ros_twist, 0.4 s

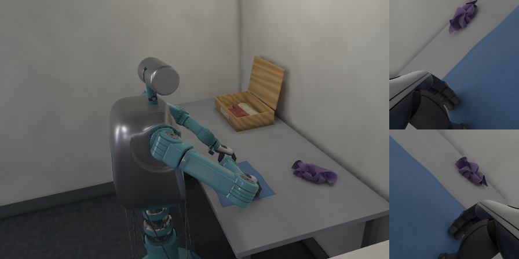R 422 -146 17, -2 0 -100, 100 0 -2, 36, tips 15 22 124, 21 72 126, 4 73 125. L 420 123 16, -2 0 -100, -100 0 2, 35, tips 15 -22 124, 21 -72 126, 4 -72 125. Base. Camera -70 -1240 963, 21 87 -44, 96 -27 -8

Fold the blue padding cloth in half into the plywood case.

right_twist: {linear: {x: -0.001, y: -0.001, z: -0.016}, angular: {x: 0.00, y: 0.00, z: 0.00}}
right_gripper: {position: 0.036}
right_thumb: {thumb_x: 0.000, thumb_y: 0.000, thumb_z: 0.000}
right_index: {index_x: 0.000, index_y: 0.000, index_z: 0.000}
right_middle: {middle_x: 0.000, middle_y: 0.000, middle_z: 0.000}
left_twist: {linear: {x: 0.000, y: 0.000, z: -0.014}, angular: {x: 0.00, y: 0.00, z: 0.00}}
left_gripper: {position: 0.036}
left_thumb: {thumb_x: 0.000, thumb_y: 0.000, thumb_z: 0.000}
left_index: {index_x: 0.000, index_y: 0.000, index_z: 0.000}
left_middle: {middle_x: 0.000, middle_y: 0.000, middle_z: 0.000}
cmd_vel: {linear: {x: 0.000, y: 0.000}, angular: {z: 0.000}}
